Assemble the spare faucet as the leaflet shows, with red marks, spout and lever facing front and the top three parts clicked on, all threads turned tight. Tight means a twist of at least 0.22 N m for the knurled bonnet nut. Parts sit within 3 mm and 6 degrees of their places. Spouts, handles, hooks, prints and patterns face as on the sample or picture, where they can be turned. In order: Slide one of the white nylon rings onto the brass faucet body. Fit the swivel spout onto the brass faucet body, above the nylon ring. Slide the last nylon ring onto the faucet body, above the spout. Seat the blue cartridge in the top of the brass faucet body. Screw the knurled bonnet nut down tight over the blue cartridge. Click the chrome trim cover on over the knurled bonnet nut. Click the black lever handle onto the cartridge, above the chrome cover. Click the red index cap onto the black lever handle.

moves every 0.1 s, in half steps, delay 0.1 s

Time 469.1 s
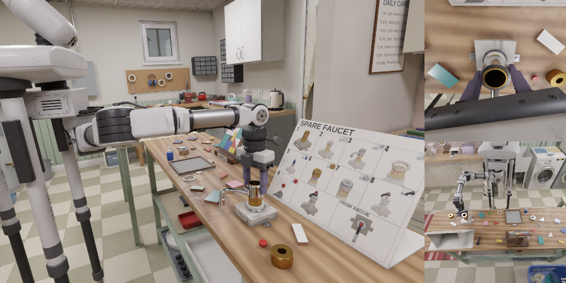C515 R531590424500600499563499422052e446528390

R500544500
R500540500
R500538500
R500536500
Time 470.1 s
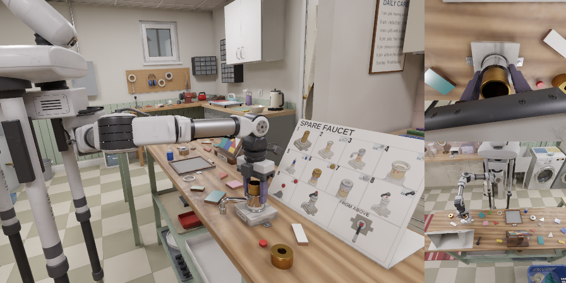C515 R531597424500600499563499422052e447531390

R500508500
R500504500500498502522
R500502500
hold
hold
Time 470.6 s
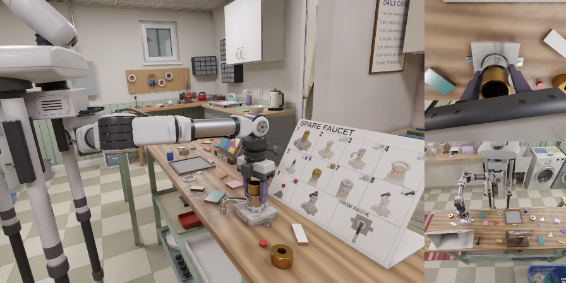C515 R531597424500600499563499422052e447531390

hold
hold
R500498500
R500490500
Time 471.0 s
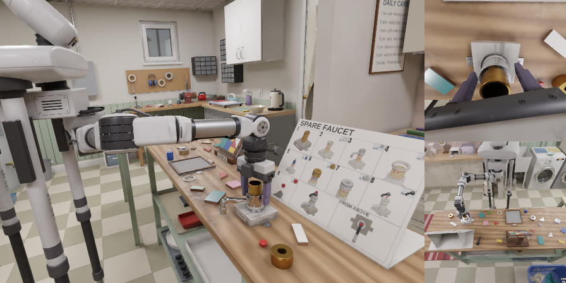C515 R531597424499600499563500422074e447531390

R500476500
R500452500
R498430502
R489416513
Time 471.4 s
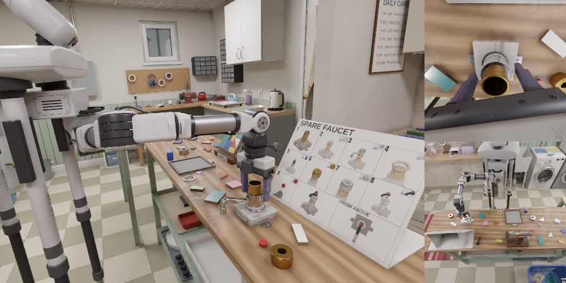C515 R531592424499600499563500423074e447529390

R478414529
R459428553
R444446569500502500497
R435470582e484484495
